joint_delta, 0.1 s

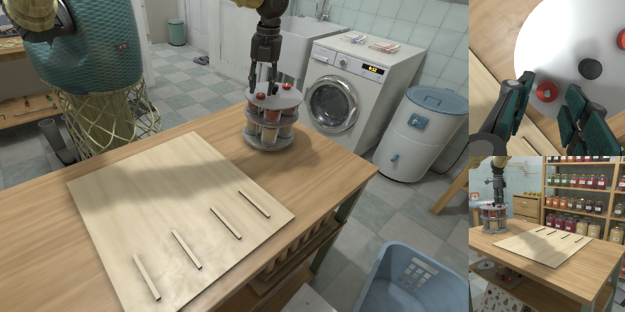R joints 123 12 51 80 130 70 117, 832 36 223, -1 1 -100, 92 38 0, 41. Torso joints 631. Base. Camera 1171 -624 565, -41 64 -65, 82 57 3

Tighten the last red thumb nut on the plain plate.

R528508510512512522504528 B500500500
